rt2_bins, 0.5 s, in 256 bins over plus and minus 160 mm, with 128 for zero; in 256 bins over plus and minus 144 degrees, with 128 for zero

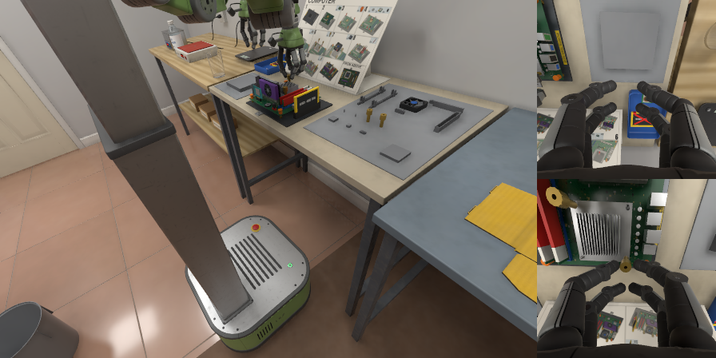R 468 175 872, -1 0 -100, -2 100 0, 18, tips 18 -17 147, 18 17 147, -18 10 144, -18 -9 144. L 460 398 952, 0 0 -100, 4 100 0, 28, tips 18 22 146, 18 -22 147, -18 -23 147, -18 22 146. Base. Camera -132 -549 1193, 37 65 -66, 80 -59 -13

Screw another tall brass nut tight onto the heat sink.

0 119 139 128 128 128 184 212 128 128 128 128 128 128 128 134 130 128 122 131 128 128 128 128 128 128 199 128 128 128 128 128 128 128 128 128 128 128 128 128 128 128
